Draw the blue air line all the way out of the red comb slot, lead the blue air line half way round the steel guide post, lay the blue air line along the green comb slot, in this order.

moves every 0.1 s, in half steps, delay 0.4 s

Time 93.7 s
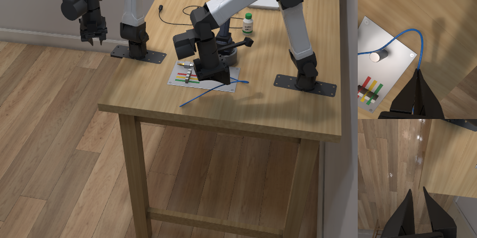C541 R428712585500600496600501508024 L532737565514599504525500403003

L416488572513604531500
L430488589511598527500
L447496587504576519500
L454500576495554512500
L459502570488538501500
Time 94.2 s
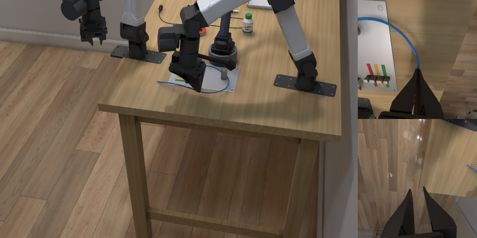C541 R428712585500600496600501508024 L507739560488599505466501406003

L461504568484530494500
L465506565483524488500
L470508555483516488500
L478506536489510493500
L484502516
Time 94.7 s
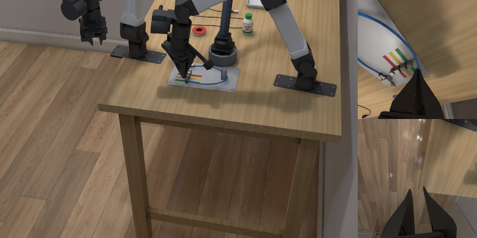C541 R428712585500600496600501508024 L495738580485598515419496441003

hold
L483498504499500506500
hold
hold
L486506503
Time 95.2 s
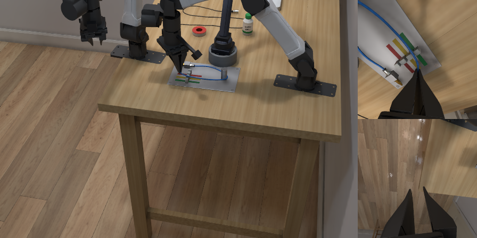C541 R428712585500600496600501508024 L492740589495600507414499449003

L486516503502502504500
L486524501502508504500
L487526505503514506500
L489526505505524509500
L489522505505532509500
L489512505505536509500
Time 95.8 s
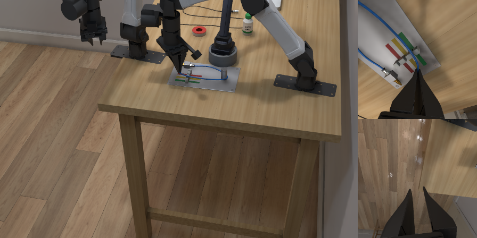C541 R428712585500600496600501508024 L492740589495600507414499449003

L487510505505534509500
L488510503505522507500
hold
L485510505
L485510505
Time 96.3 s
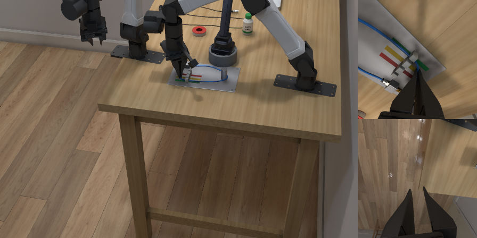C541 R428712585500600496600501508024 L492745590496599511406500466003

L485510505503504506515
hold
hold
hold
L476506504
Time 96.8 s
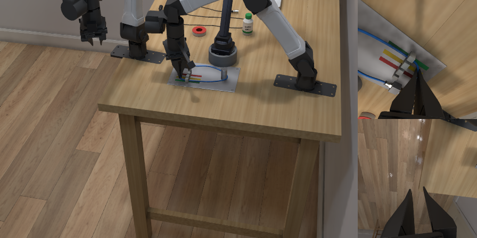C541 R428712585500600496600501508024 L492745589496599512403499474003

L478488504
L480464498
L486434495501500508500
L499410490497498506512
L519394474494492501500
L537394458490488499500
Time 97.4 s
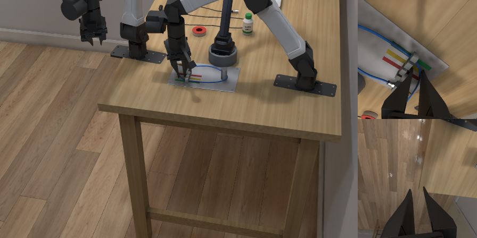C541 R428712585500600496600501508024 L494745590497599513403501475018

L541412452488486497500
L536438460488486497500
L523466476
L509484489
hold
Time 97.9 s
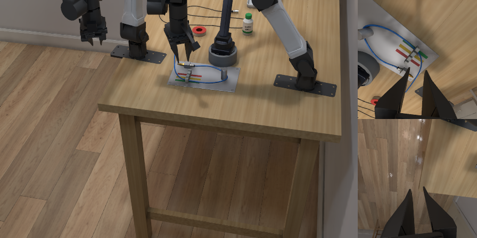C541 R428712585500600496600501508024 L497725584496600509405499470030

hold
hold
hold
hold
hold
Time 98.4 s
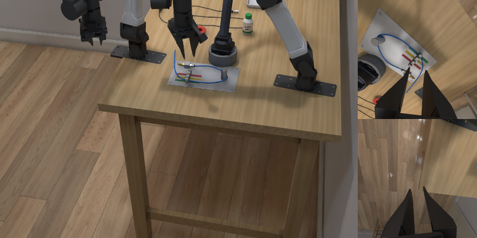C541 R428712585500600496600501508024 L500720580498600504406499466030

hold
hold
hold
hold
hold
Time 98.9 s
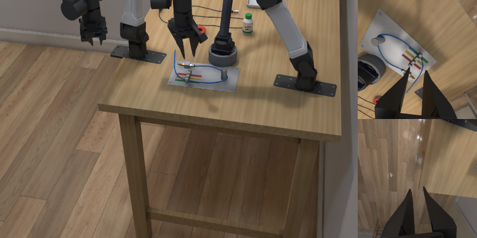C541 R428712585500600496600501508024 L500720581498600504406499466030

done
